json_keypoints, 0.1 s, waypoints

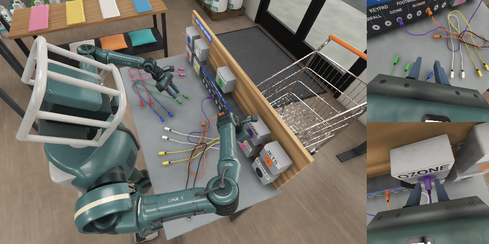R 637 -38 1035, 63 2 -78, 1 -100 -1, 34. L 423 337 999, 50 -41 -76, -64 -77 -1, 32. Base. Camera 194 -403 1824, 20 54 -82, 94 -34 1
{"right": {"points": [560.8, -39.9, 1128.3, 636.3, -11.2, 1035.6, 636.9, -65.0, 1035.0]}, "left": {"points": [363.3, 386.6, 1090.3, 406.6, 317.4, 998.5, 439.9, 357.2, 998.9]}, "base": [0.0, 0.0, 0.000]}

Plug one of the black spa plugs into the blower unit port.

{"right": {"points": [516.5, -66.7, 1149.1, 582.2, -19.3, 1056.5, 596.7, -71.2, 1056.0]}, "left": {"points": [363.8, 386.2, 1090.3, 407.0, 317.1, 998.6, 440.3, 356.8, 998.9]}, "base": [0.1, 0.0, -0.001]}
